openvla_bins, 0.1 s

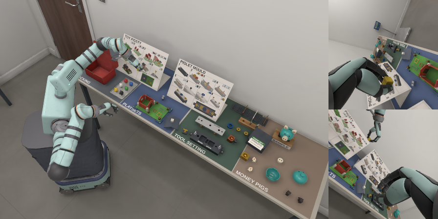R -282 19 1345, 39 46 80, 68 -73 9, 13, tips 12 26 105, 18 52 105, 3 53 105. L -164 -261 1560, 26 36 90, -76 -49 42, 13, tips 13 -26 104, 17 -52 105, 3 -51 106. Base. Camera 1420, 2 -60 -80

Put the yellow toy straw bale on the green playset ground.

128 128 128 128 128 128 45 128 128 128 128 128 128 128 128 128 128 128 128 128 128 128 0 128 128 128 128 128 128 128 128 128 128 128 128
